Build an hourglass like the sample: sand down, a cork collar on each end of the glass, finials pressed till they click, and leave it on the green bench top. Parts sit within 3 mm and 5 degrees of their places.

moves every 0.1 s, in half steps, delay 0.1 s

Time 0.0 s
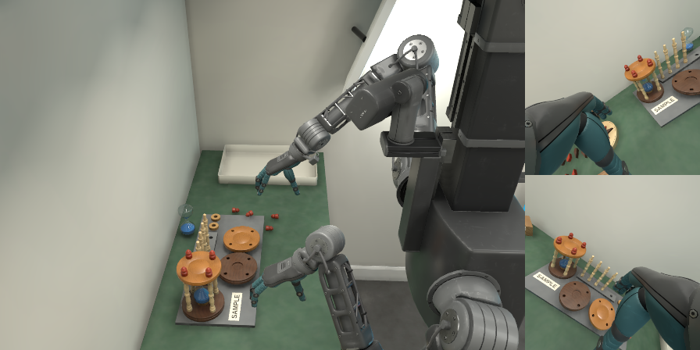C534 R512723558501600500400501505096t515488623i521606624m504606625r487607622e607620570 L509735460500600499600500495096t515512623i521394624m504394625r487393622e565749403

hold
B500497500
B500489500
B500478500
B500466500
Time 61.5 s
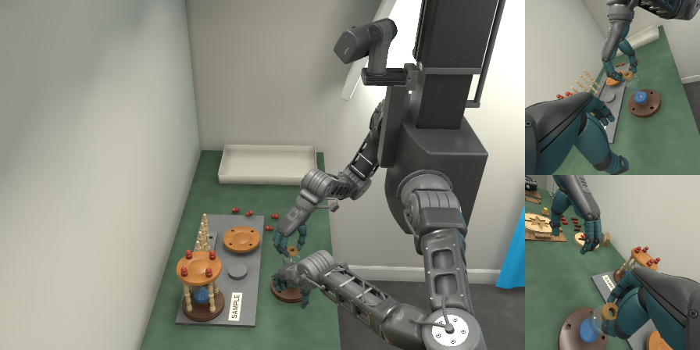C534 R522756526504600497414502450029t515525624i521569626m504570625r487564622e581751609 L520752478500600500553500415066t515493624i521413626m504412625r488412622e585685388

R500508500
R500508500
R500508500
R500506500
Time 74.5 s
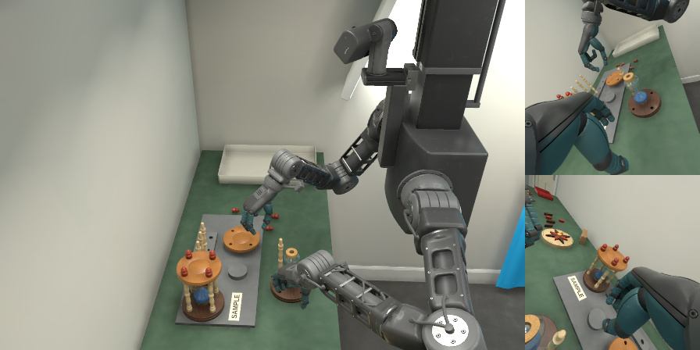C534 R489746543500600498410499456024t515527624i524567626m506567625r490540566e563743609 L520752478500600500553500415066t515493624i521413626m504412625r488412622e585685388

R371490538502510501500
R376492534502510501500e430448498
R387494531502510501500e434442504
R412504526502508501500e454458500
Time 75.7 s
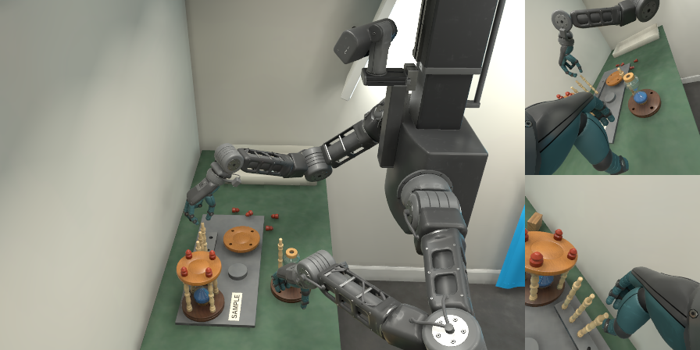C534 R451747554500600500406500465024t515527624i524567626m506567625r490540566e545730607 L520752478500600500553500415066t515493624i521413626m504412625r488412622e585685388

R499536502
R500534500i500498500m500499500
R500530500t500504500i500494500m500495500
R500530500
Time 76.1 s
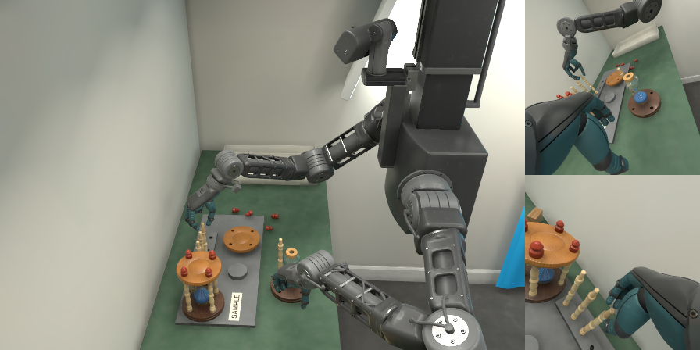C534 R450754555501600500406501465024t515527624i524566626m506567625r490540566e547731607 L520752478500600500553500415066t515493624i521413626m504412625r488412622e585685388

R500524500i500494500m500495500
Rt500503500i500494500m500495500
Rt500503500i500494500m500495500
Rt500504501i500494500m500495500
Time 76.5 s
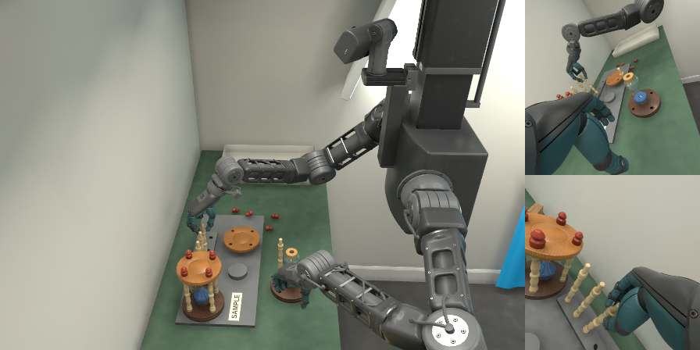C534 R451759554501600500406500465014t515531624i524559626m506560625r490540566e548733607 L520752478500600500553500415066t515493624i521413626m504412625r488412622e585685388

R500500500t500499500i500499499m500495500
Rt501505498i499496498m500498498
Rt502513495i498494497m500496497r500500498
R502484501t502518495i498493498m499496497r500500497
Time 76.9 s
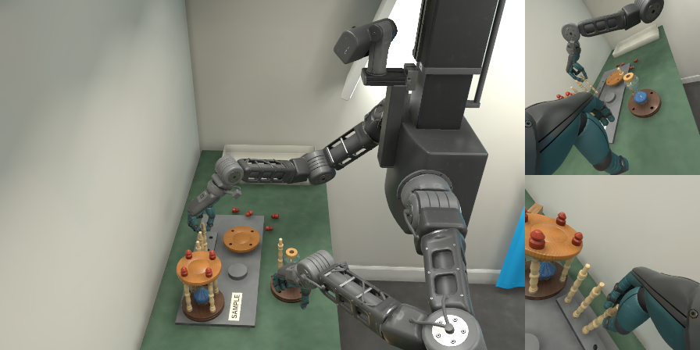C534 R450758554500600500406500465011t515531624i524556625m506557625r490540566e548733607 L520752478500600500553500415066t515493624i521413626m504412625r488412622e585685388

R504458500t501513496i499494498
R527450497499500502500r500500497
R564466492499496502500r500500497
R594488491500494500500t501512496i498493497m500494497
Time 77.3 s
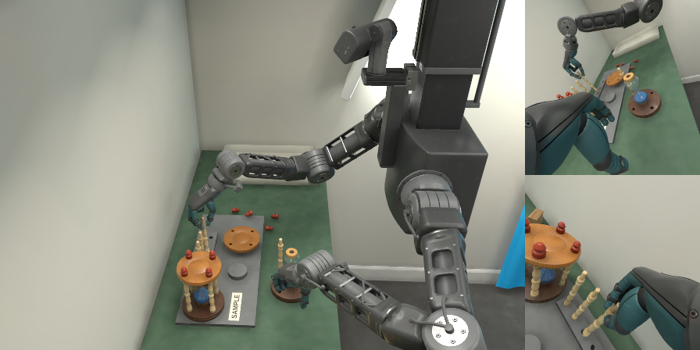C534 R455750554499600500406499465008t515533624i524556625m506558625r490540562e550734609 L520752478500600500553500415066t515493624i521413626m504412625r488412622e585685388

R604498490498494499500t502514496i498492497m500493497r500500497
R605504488498494499500t502515495m500492497
R608506487499494497500i498492497r500501497
R608506487499494497500
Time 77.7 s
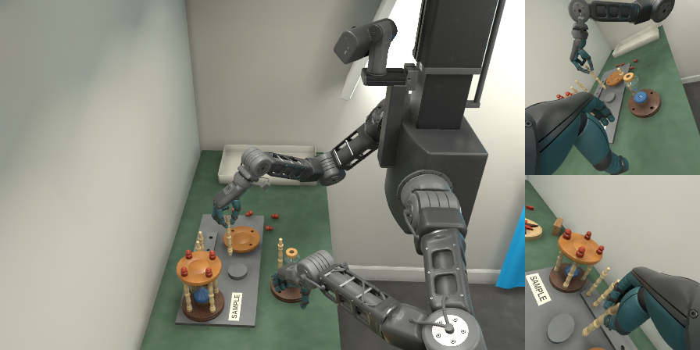C534 R477750551499600499408499461008t515534624i524556625m506557625r490541559e563741615 L520752478500600500553500415066t515493624i521413626m504412625r488412622e585685388

R608506487498492499500
R608506487500492500500m500492496r500501499
R607506484500494500500
R606504479498494499500
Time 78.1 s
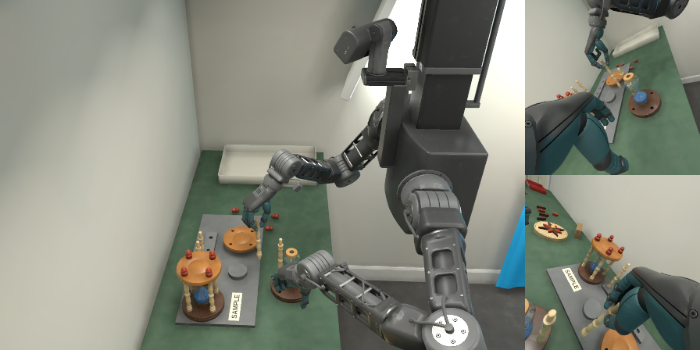C534 R498751549499600498410498456008t515534624i524556625m506557625r490542557e574745620 L520752478500600500553500415066t515493624i521413626m504412625r488412622e585685388

R604504473499492497500
R597506462499492497500
R589506451498494499500
R568512456
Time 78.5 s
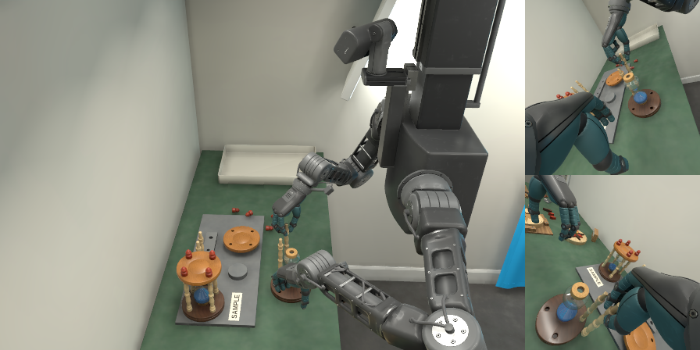C534 R523752541500600497413498451008t515534624i524556625m506557625r490542556e587749621 L520752478500600500553500415066t515493624i521413626m504412625r488412622e585685388

R543524469500498500500
R519524483500498500500
R506512494
R500502500
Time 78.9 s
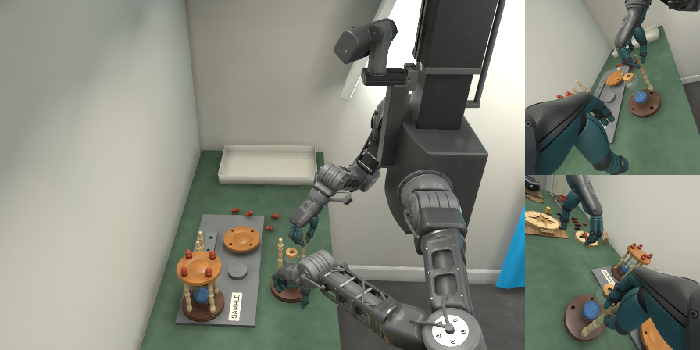C534 R531755535499600497413498450008t515534624i524556625m506557625r490542556e591750620 L520752478500600500553500415066t515493624i521413626m504412625r488412622e585685388

hold
hold
R497502501
R494504499
R494506499
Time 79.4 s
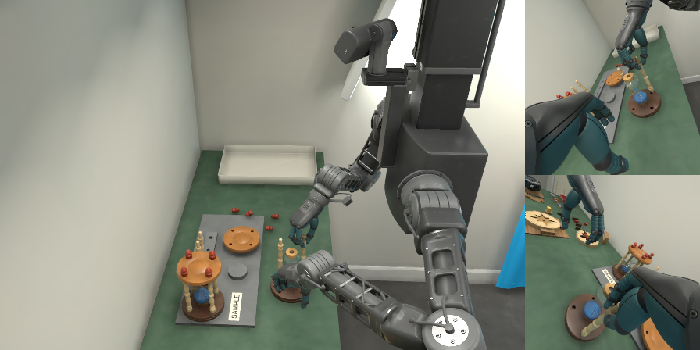C534 R531756535500600497413498450008t515534624i524556625m506557625r490542556e591750620 L520752478500600500553500415066t515493624i521413626m504412625r488412622e585685388

R494506499
R496508500
R498508499t500515495r500501499
R500508500
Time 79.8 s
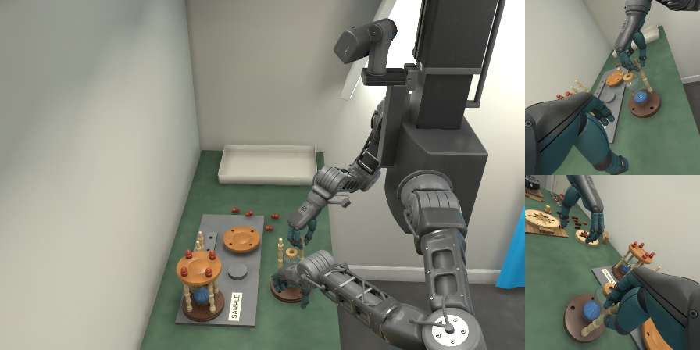C534 R530758535499600497413498450008t515534624i524556625m506557625r490542556e591750620 L520752478500600500553500415066t515493624i521413626m504412625r488412622e585685388

R500508500
R500508500
R500510500
R500510500
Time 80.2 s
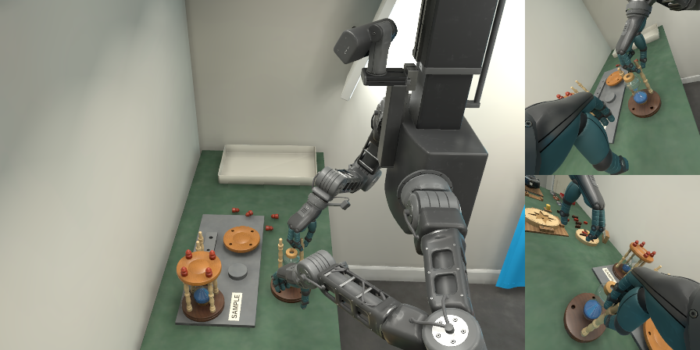C534 R530760535499600497413498450008t514534624i524556625m506557625r490543555e592750621 L520752478500600500553500415066t515493624i521413626m504412625r488412622e585685388

R500508500
R500500500
hold
hold
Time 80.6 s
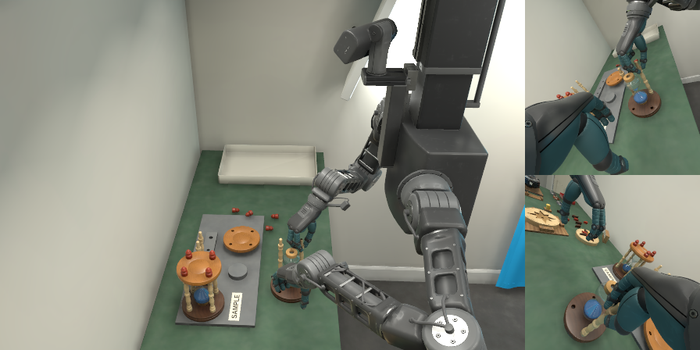C534 R530760535499600497413498450008t514534624i524556625m506558625r490543555e592750621 L520752478500600500553500415066t515493624i521413626m504412625r488412622e585685388

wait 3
Rt501512496i498494498m500494497
R502500501t500504499i499498499m500498499
Rt500499500i500501500m500501500
Rt500497500i500503500m500503500
Rt500496500i500504500m500504500
Ri500503500
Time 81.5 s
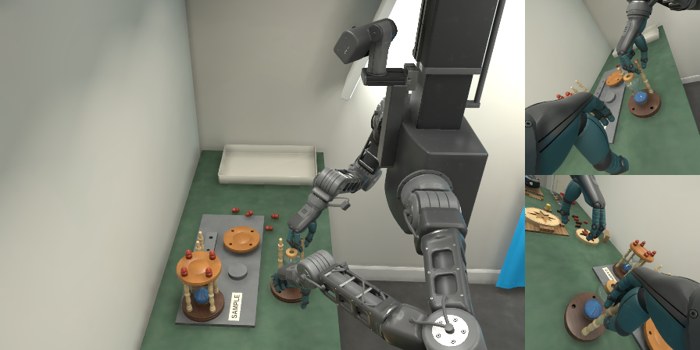C534 R530760535499600497413498450014t514530624i524559625m506561625r490543555e592750621 L520752478500600500553500415066t515493624i521413626m504412625r488412622e585685388

Rt500499500i500505500m500503500r500499502
Rt501501500r500499505
Rr500499505
Rr500499505
